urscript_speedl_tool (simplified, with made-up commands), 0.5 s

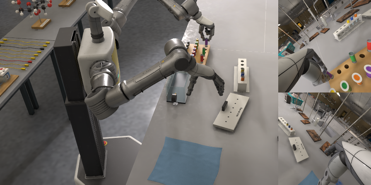R 177 881 1115, 0 100 0, 100 0 1, 104, tips 9 -10 133, 25 112 135, 7 113 135, -11 113 131. L 311 1101 1902, 0 100 0, -96 0 29, 4, tips 16 -35 134, 17 -64 136, 7 -47 80, -11 -43 71. Base. Camera 1184, -6 61 79, 100 9 0

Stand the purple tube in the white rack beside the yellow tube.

right: speedl(in_tool([0.001, 0.000, 0.000, 0.00, 0.00, 0.00]), a=5)
right: rq_move(0)
right: set_thumb([0.000, 0.000, 0.000])
right: set_index([0.000, 0.000, 0.000])
right: set_middle([0.000, 0.000, 0.000])
right: set_ring([0.000, 0.000, 0.000])
left: speedl(in_tool([0.043, -0.038, -0.169, 0.00, 0.00, 0.00]), a=5)
left: rq_move(255)
left: set_thumb([0.001, -0.017, -0.006])
left: set_index([0.004, 0.019, -0.007])
left: set_middle([0.000, 0.000, -0.008])
left: set_ring([0.000, 0.000, -0.008])
set_base([0.000, 0.000, 0.000])
